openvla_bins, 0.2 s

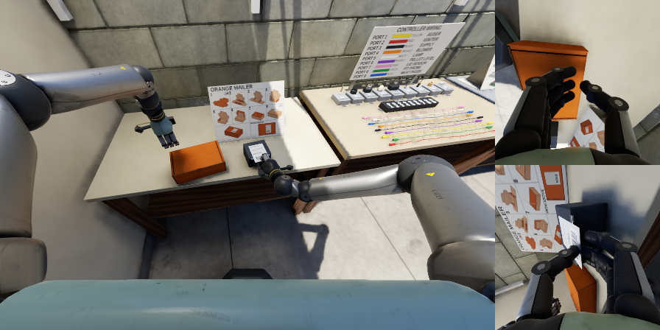R 73 -24 799, -26 -43 87, 12 88 47, 0, tips 0 -6 144, 23 20 146, 0 10 144, -23 20 147. L -352 -108 762, -3 52 85, -37 -80 47, 6, tips 0 13 144, 23 -11 146, 0 -11 147, -23 -10 146. Base. Head 0 52. Camera 1495, 0 -62 -79

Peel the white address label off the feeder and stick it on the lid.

127 122 124 120 130 126 0 128 128 128 128 128 128 128 128 128 128 128 128 128 128 128 128 128 128 12 128 128 128 128 128 128 128 128 128 128 128 128 128 128 128 128 128
